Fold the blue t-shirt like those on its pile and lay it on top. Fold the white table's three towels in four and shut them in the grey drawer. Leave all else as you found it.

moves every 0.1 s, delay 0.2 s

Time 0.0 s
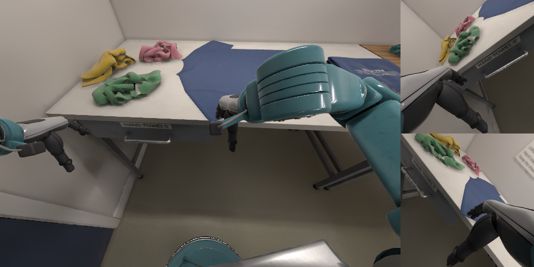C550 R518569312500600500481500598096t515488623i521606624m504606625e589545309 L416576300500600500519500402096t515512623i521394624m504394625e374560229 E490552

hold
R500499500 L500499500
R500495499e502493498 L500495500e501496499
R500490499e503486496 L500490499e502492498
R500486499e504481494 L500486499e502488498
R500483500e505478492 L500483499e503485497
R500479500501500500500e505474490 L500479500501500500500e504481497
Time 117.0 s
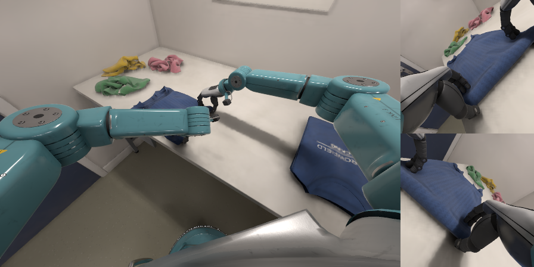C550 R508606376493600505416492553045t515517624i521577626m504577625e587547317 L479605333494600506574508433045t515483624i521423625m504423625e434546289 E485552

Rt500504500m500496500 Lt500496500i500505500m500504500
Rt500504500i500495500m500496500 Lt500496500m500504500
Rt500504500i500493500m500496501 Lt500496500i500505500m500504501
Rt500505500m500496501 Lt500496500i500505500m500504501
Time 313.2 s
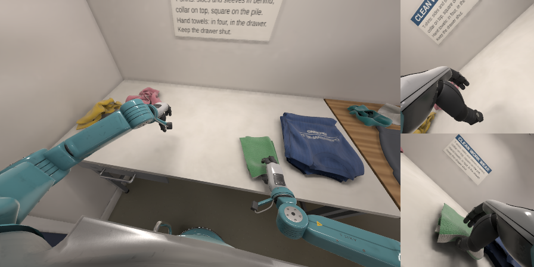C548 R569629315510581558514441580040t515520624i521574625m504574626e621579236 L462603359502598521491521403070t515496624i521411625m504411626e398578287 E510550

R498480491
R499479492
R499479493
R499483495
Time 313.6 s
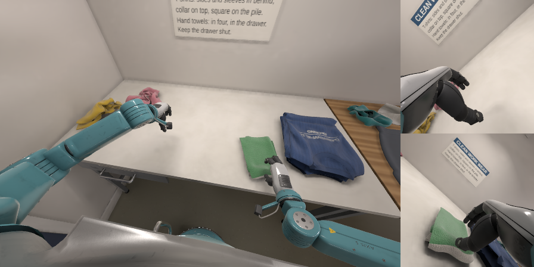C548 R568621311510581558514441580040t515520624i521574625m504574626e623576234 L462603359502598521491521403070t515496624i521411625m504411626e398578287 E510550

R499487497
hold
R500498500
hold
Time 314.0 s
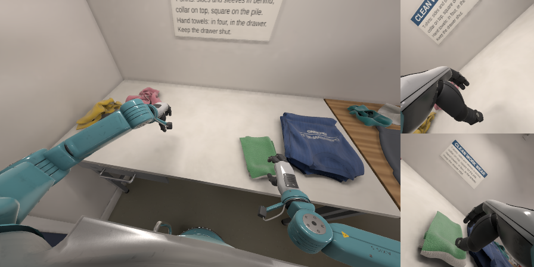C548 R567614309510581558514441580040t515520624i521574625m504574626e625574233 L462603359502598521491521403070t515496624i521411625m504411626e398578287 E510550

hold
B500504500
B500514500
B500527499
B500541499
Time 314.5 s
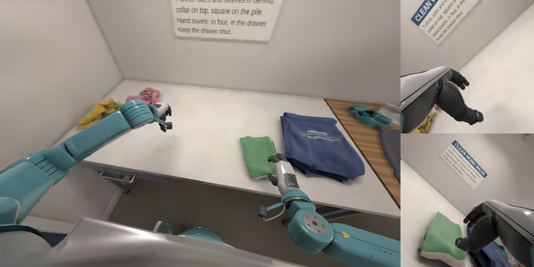C548 R567614309510581558514441580040t515520624i521574625m504574626e625574233 L462603359502598521491521403070t515496624i521411625m504411626e398578287 E510550

B500551498
B500556498
B500558498
B500556498
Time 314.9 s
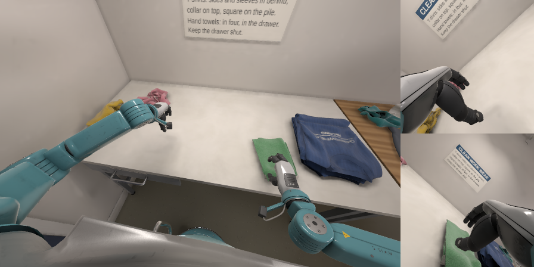C548 R568614309510581558514441580040t515520624i521574625m504574626e628574232 L462603359502598521491521403070t515496624i521411625m504411626e401578286 E510550

B500550499
B500540499
B500528499
B500514499
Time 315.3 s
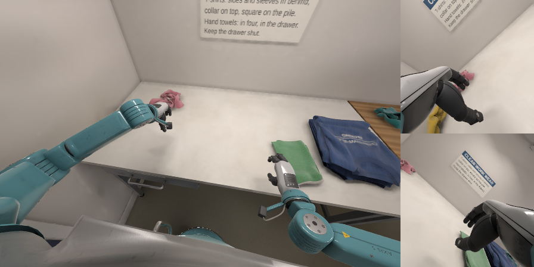C548 R568614309510581558514441580040t515520624i521574625m504574626e626574233 L462603359502598521491521403070t515496624i521411625m504411626e399578287 E510550

hold
hold
hold
hold
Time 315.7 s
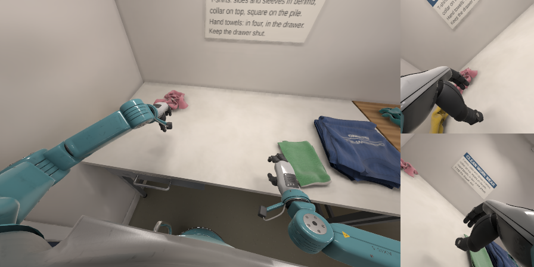C548 R568614309510581558514441580040t515520624i521574625m504574626e625574233 L462603359502598521491521403070t515496624i521411625m504411626e398578287 E510550

hold
hold
L499500500t500499500i500501500
L492500501500498500500t500494500i500505500m500506500
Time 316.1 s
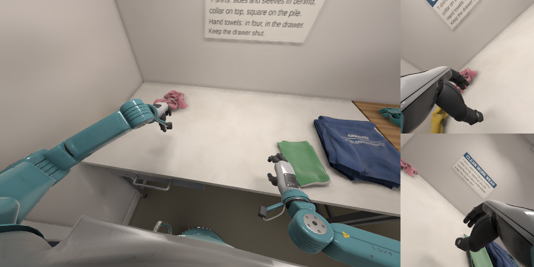C548 R568614309510581558514441580040t515520624i521574625m504574626e625574233 L462603359502598521491521403070t515496624i521411625m504411626e398578287 E510550

L483500502500497500500t500490500m500510500
L472500503499495500500t500495500i500505500m500505500
L464500504499493500500t500496500i500505500m500505500
L461501504499492500500t500501500i500501500m500501500
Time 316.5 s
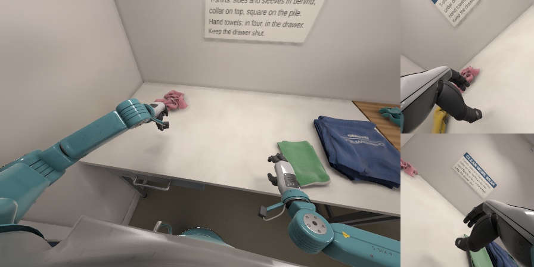C548 R568614309510581558514441580040t515520624i521574625m504574626e625574233 L457603360501598521494521402059t515490625i521415625m504417626e396577286 E510550

L460501504499492500500t500492499i500505500m500504499
L460501503499492500500t500499500i500502500m500502500
L460501503498493500500t500495500i500505500m500503500
L461501503498493500500t500501500i500501500m500500501
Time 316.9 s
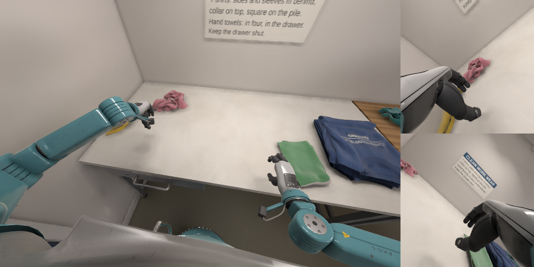C548 R568614309510581558514441580040t515520624i521574625m504574626e625574233 L443603361500598520504520402054t515488624i521418625m504419626e388572280 E510550

L461501503499492500500m500499500e484483489
L461502502499492500500m500499500e485482489
L461503502498493500500
L461505502498492500500
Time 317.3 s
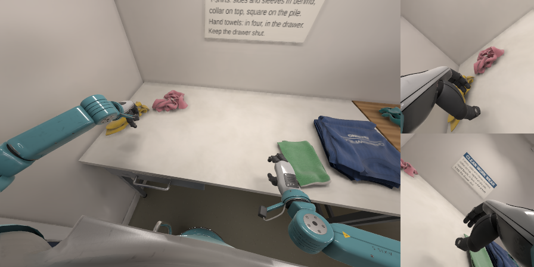C548 R567614309510581558514441580040t515520624i521574625m504574626e625574233 L424604362498598517516517403049t515485624i521421625m504421626e381566275 E510550

L461506502498492500500
L461507501498493500500
L461508500498493500500
L462510500498492499500
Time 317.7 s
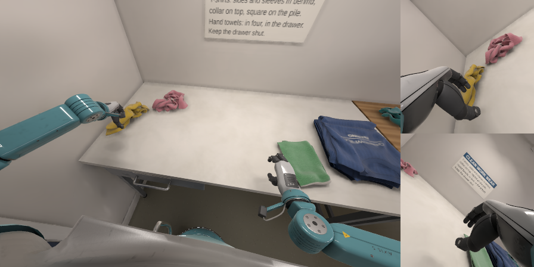C548 R568614309510581558514441580040t515520624i521574625m504574626e625574233 L409606363496599514526515405050t515486624i521421625m504421626e376560271 E510550

L463511500498493499500
L469509500498494500500
L478506499499496500500
L489503500500498500500
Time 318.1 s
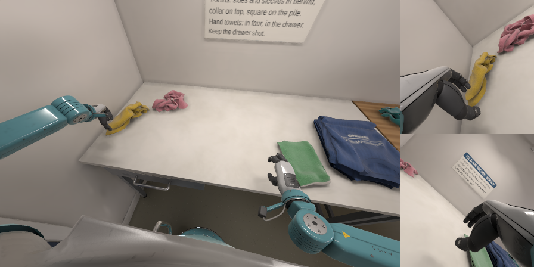C548 R568614309510581558514441580040t515520624i521574625m504574626e625574233 L391610362496599510537511408050t515486624i521421625m504421626e374555268 E510550

L496501500
hold
hold
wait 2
L501500500
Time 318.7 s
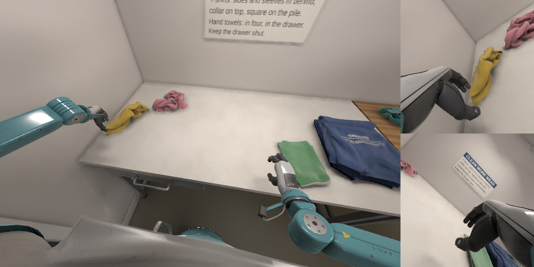C548 R568614309510581558514441580040t515520624i521574625m504574626e625574233 L387611362496599510539511409050t515486624i521421625m504421626e373554267 E510550

L502500500
hold
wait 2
L497503500500501501500t500498500i500501500m500501499
L494506500499503502500t500491499i500506499m500504499
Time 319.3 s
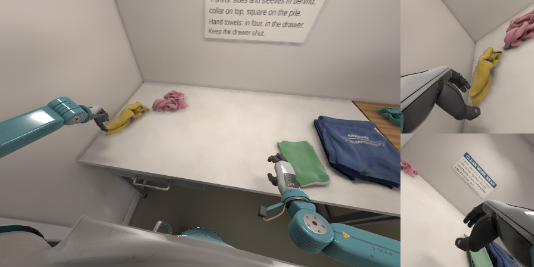C548 R568614309510581558514441580040t515520624i521574625m504574626e625574233 L387611362496599510539511409050t515486624i521421625m504421626e373554267 E510550

L490511500499505502500t500497500i500502500m500501500
L488514500499507503500t501490499i500506499m500504499
L488515500499507503500t500502501i500499501m500501501
L489515501499507503500m500501500
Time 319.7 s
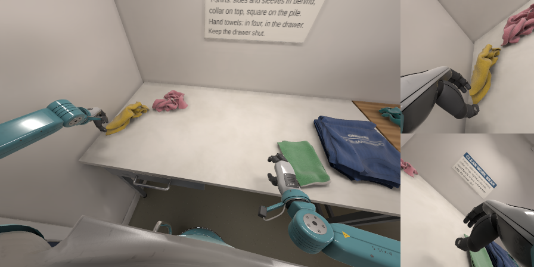C548 R568614309510581558514441580040t515520624i521574625m504574626e625574233 L384615362494599509534511407042t515481624i521425625m504423625e373554267 E510550

L490516501499508503500
L490516501500508504500i500499500
L491515501500507504500
L491516501499507503500
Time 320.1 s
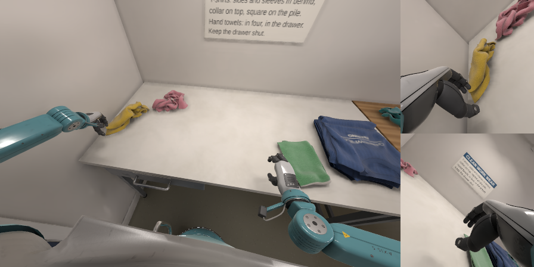C548 R568614309510581558514441580040t515520624i521574625m504574626e625574233 L379621362490599508523510403043t515482625i521424626m504424625e373556266 E510550

L492516503499507503500
L493517503499506503500
L494517505500506502500
L495517507500506502500
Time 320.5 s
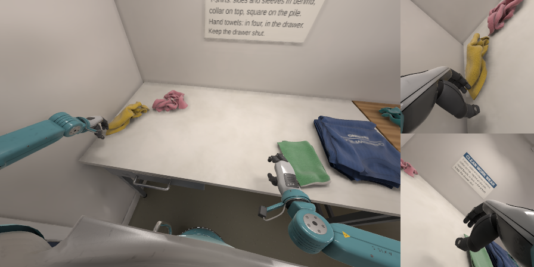C548 R568614309510581558514441580040t515520624i521574625m504574626e625574233 L376628363486599508512510401043t515482625i521424626m504424625e375558267 E510550

L496514511499504502500
L497511513
L498510509500501500500
L499509504
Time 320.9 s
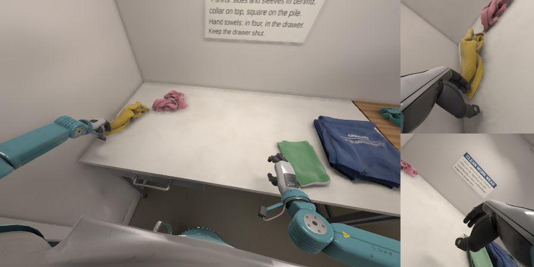C548 R568614309510581558514441580040t515520624i521574625m504574626e625574233 L374635367484598508505509401043t515482625i521424626m504424625e378563270 E510550

L500506500
hold
hold
hold
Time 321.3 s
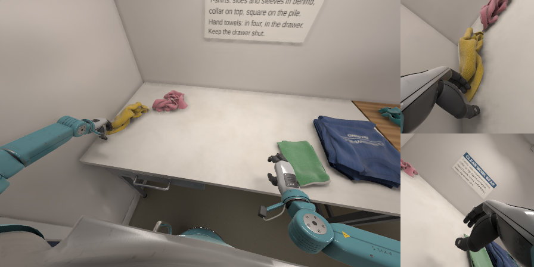C548 R567614309510581558514441580040t515520624i521574625m504574626e625574233 L373636369484598509504509401044t514483625i521424626m504424625e380566273 E510550

Lt501496500i500503500m500502500
Lt501494500i500505500m500505500
Li500505500
Li500505500m500505500
Lt501494500i500506500m500505500
Lt501494500i500506500
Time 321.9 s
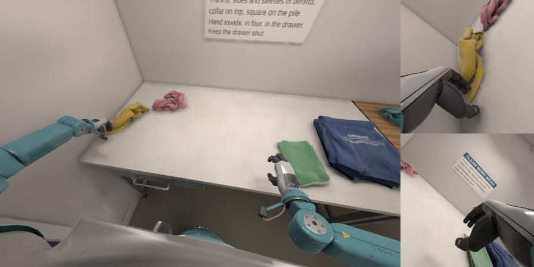C548 R567614309510581558514441580040t515520624i521574625m504574626e625574233 L373636369484598508504509401039t514482625i521428626m504428625e380566273 E510550

Lt501494500i500506500m500505500
Lt501493500i500506500m500505501
Lt501493499i500506499m500505500
Lt501492500i500506500m500505500
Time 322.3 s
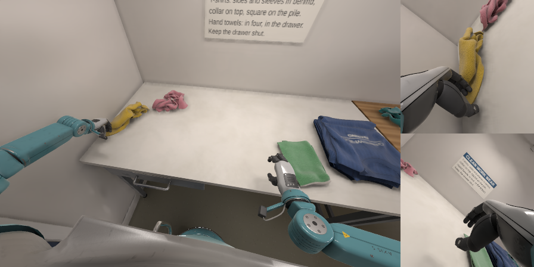C548 R567614309510581558514441580040t515520624i521574625m504574626e625574233 L373636369484598508504509401031t514480625i521434626m504433625e380566273 E510550

Lt501493500i500506500m500506500
Lt501494500m500505500
L500506499t501493500i500506500m500505500
Lt501492499i500507499m500506499
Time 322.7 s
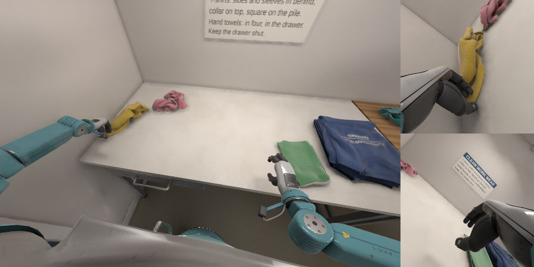C548 R567614309510581558514441580040t515520624i521574625m504574626e625574233 L373636369484598509504509401021t514475625i521440626m504438625e380566273 E510550

Lt501492500i500507500m500506500
Lt501493500i500507499m500505500
Lt501494500i500501499m500505500
Lt501493499i500500499m500505500
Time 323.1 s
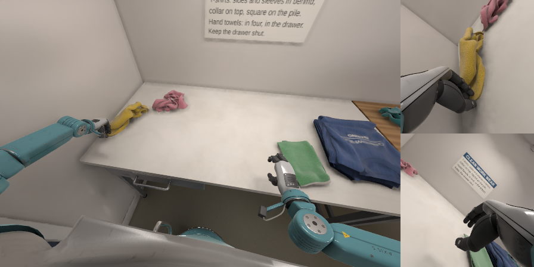C548 R567614309510581558514441580040t515520624i521574625m504574626e625574233 L373636369484598509504510401007t514468625i521446626m504446625e380566273 E510550

Lt501492500i500498500m500505500
Li500497500
Lt501492499i500497500
Li501500500
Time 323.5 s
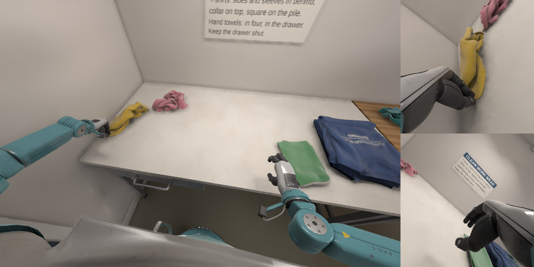C548 R567614309510581558514441580040t515520624i521574625m504574626e625574233 L373636369484598509504510401000t515462625i521450625m504451626e380566273 E510550

Lt502483493i499511496m500506497
Lt504470486i498520491m501510494
Lt505462478i497525486m501513491
Lt506464479m502512492
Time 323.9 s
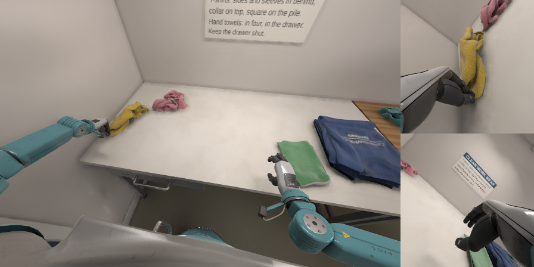C548 R567614309510581558514441580040t515520624i521574625m504574626e625574233 L373636369484598509504510401000t514458625i520451625m504453626e380566273 E510550

Lt507466480
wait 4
L501502498
L502499498
L503494497
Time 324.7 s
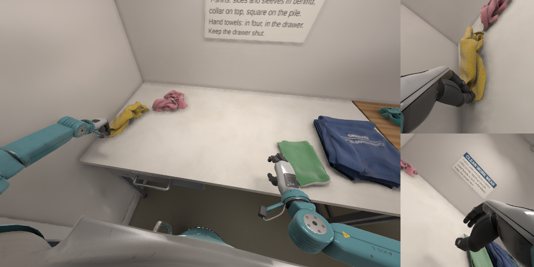C548 R567614309510581558514441580040t515520624i521574625m504574626e625574233 L373636369484598509504510401000t513453623i521454624m504453625e380566273 E510550

L505489497
L505487498t506471484i497520489m501511493
L506488499t507468481i496522487m501513492
L505491499
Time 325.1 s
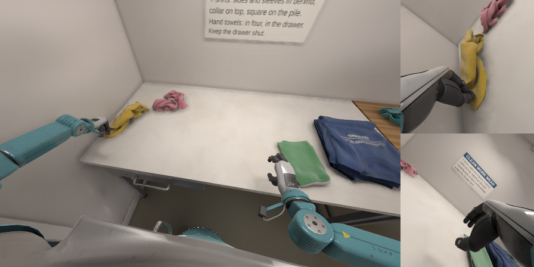C548 R568614309510581558514441580040t515520624i521574625m504574626e625574233 L375633368484598509504510401000t513453623i521454624m504453625e379564272 E510550

L504493499
Lt502504501i499496501m500496500
L501499499
Lt502499500i499500500m500498500
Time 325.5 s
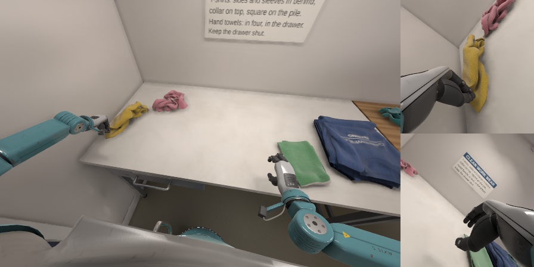C548 R568614309510581558514441580040t515520624i521574625m504574626e625574233 L377630367484598509504510401000t513453623i522454624m504453625e377562271 E510550

Lt502485494i499511495m500504498
Lt502488495i500509496m500503498
Lt501499499i500503499m499500500
Lt501502500i499500500m499499500
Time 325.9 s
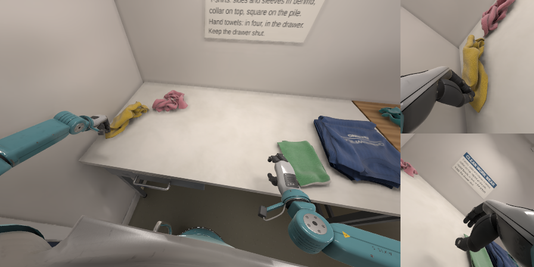C548 R568614309510581558514441580040t515520624i521574625m504574626e625574233 L377630367484598509504509401000t514454623i522450625m504450625e377562270 E510550

Li499501500
Lt500500499
Lt500501500i500501500m500499501
L498501500t500510501i501492501m499491501
L496502500501500499500t500524502i501480502m498478503
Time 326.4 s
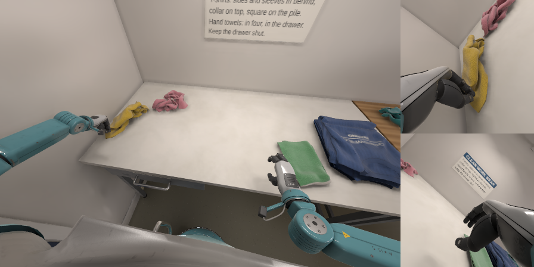C548 R568614309510581558514441580040t515520624i521574625m504574626e625574233 L377630367484598509504509401000t514455623i523449626m503450625e377562270 E510550

L494503499501501498500t500529501i500474500m500471501
L494505499501501497500t500523500i500477500m501480499
L495507500502502496500t501512499i499487498m502490498
L497508501502502496500i499494498
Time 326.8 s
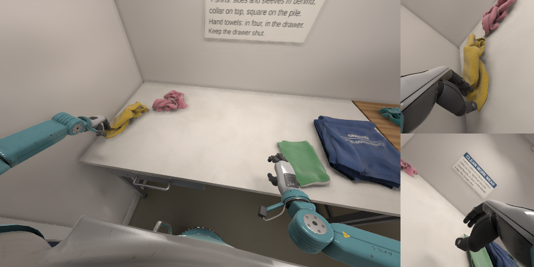C548 R568614309510581558514441580040t515520624i521574625m504574626e625574233 L375630367486599510504510401026t514474625i523435629m502431628e377562270 E510550

L498508502t501501500
L499508502
L500508502
L500507501t501499501m501500500
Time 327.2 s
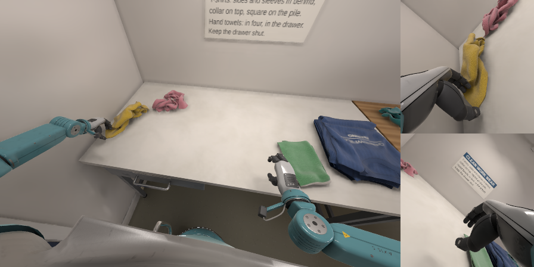C548 R568614309510581558514441580040t515520624i521574625m504574626e625574233 L374634368491599512502512401050t514486624i522422626m503421626e378563271 E510550

L499506500
L500505500i499501499
hold
Lt500498500
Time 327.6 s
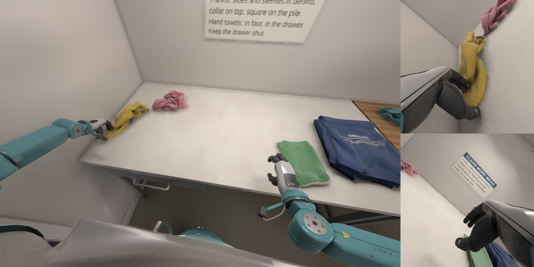C548 R567614309510581558514441580040t515520624i521574625m504574626e625574233 L374636368491599512503513401050t515486624i522421626m504421626e379565272 E510550

hold
Lt501498500
Lm500502500
Lt501495500i500504501m500506500
hold
Li500505500m500506500
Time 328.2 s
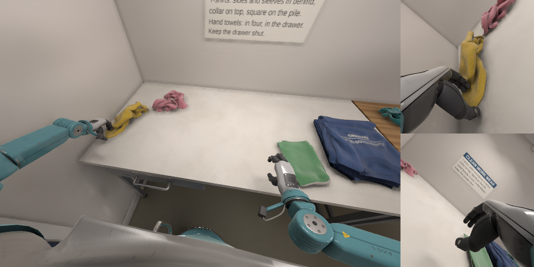C548 R567614309510581558514441580040t515520624i521574625m504574626e625574233 L374636368491599512502512401049t514486624i521422625m504422626e379565272 E510550

Lt501495500i500507500m500506500
Lt501495500i500507500m500506500
Lt501495500m500506500
Lt501494500i500507500m500506500
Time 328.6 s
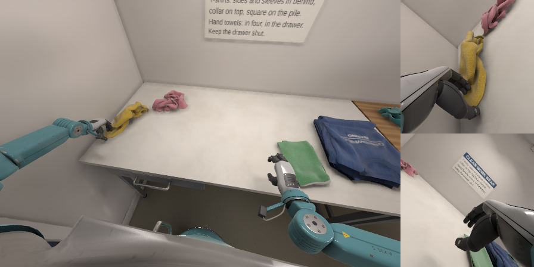C548 R567614309510581558514441580040t515520624i521574625m504574626e625574233 L374636368491599512502512401041t514484625i521428626m504429626e379565272 E510550

Lt501494500i500507500m500506500
Lt501494500i500507500m500506500
Lt501493500i500507500m500506500
Lt501493500i500507500m500506500
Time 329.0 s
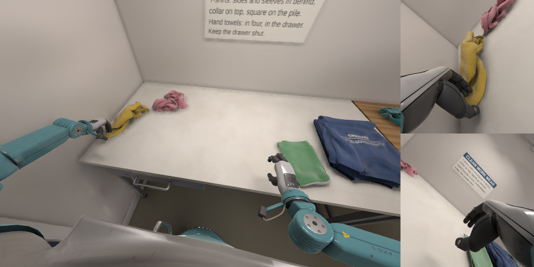C548 R567614309510581558514441580040t515520624i521574625m504574626e625574233 L374636368491599512502512401033t514483625i521435626m505435626e379565272 E510550

Lt501492499i500507499m500506499
Lt501492499i500508499m500506499
Lt501492499i500507499m500506499
hold
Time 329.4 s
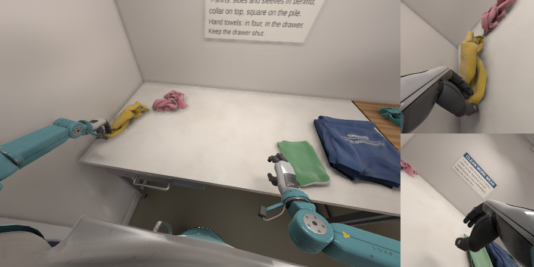C548 R567614309510581558514441580040t515520624i521574625m504574626e625574233 L374636368491599512502512401018t515477625i521444626m505443626e379565272 E510550

Lt500495500i500505499m500504500
Lt500496501i500504499m500504501
Lt500495500m500504500
Lt500493500m500504500
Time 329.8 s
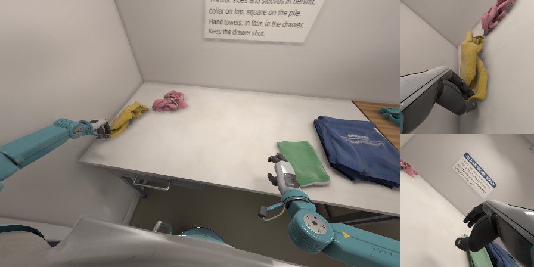C548 R568614309510581558514441580040t515520624i521574625m504574626e625574233 L374636368491599512502513401006t515470624i521450626m505449625e379565272 E510550

Lt500495499m500502499
Lt501480494i498512495m500507496
Lt503467486i497521489m501512493
Lt505460481i497526486m501515492
Lt505461481m502514492
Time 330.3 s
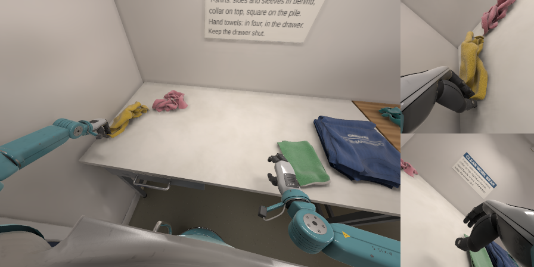C548 R567614309510581558514441580040t515520624i521574625m504574626e625574233 L374636368491599512502513401003t515468625i521450625m504451626e379565272 E510550

hold
Li496526486
Lt505461481
hold
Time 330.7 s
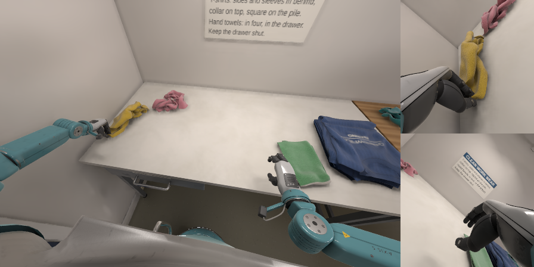C548 R568614309510581558514441580040t515520624i521574625m504574626e625574233 L374636368491599512503513401000t515467625i521451625m504452626e379565272 E510550

Lt505460481
Rt500496500i500504500m500504500 L501502499
R500499502500499501500t500490500i500509500m500510500 L504496497m501514491
R500497503499498502500t500490500i500509500 L507487496
R500495503499498503500 L512476496
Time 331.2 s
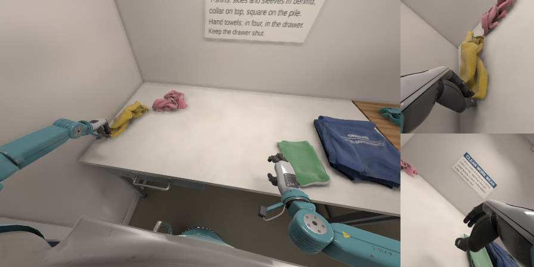C548 R567614309510581558514441580043t515518624i521576625m504576626e625574233 L374636368491599512503513401000t516467625i522452625m504452626e379565272 E510550

R500494504499497504500 L515469495501500499500
R500493505499497504500i500501500 L518468494
R501493504499497505500 L518468494502499498500
R501493504499497505500 L519469494502499498500
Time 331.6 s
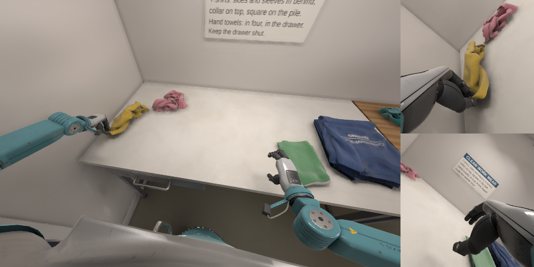C548 R567612311504582557514443581059t515510624i521584625m504584626e627571233 L380626366491599513503513401000t516467625i522452625m505452626e375559268 E510550

R501492504499497505500 L520469494502500498500
R501492504498497506500 L520469495502500499500
R501493504498496506500 L520470496502500499500
R501493504499496505500 L521470497503501498500
